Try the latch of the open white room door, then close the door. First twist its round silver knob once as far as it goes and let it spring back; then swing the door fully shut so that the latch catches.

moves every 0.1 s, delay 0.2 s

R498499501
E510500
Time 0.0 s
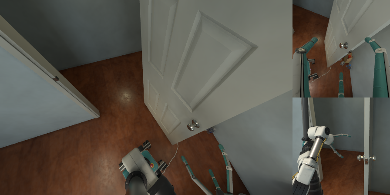C562 R565648251504560580600499496175t500404700i583548700m417548700e593653127 E551562

E535500
E568500
E598500
E616500
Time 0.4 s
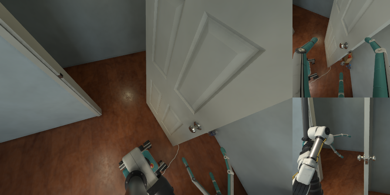C562 R566648246510560579599499488175t500404700i583548700m417548700e585653120 E555562

E615500
E596500
E562500
hold
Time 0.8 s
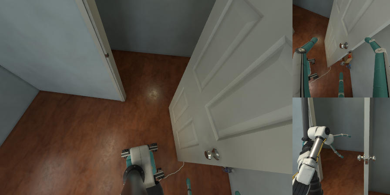C562 R563648215544560566584499445175t500404700i583548700m417548700e524653094 E582562

hold
hold
hold
hold
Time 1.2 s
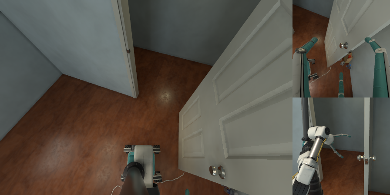C562 R559648205554560559574499433175t500404700i583548700m417548700e502653092 E591562

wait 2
B498502504
B494507512
B488513522
B483518531
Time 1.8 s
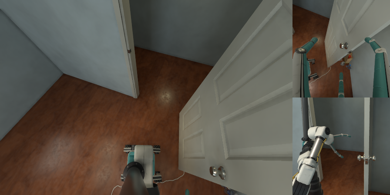C562 R559648205554560559574499433175t500404700i583548700m417548700e501653093 E591562

B478522540
B474527548
B470531556
B466534562
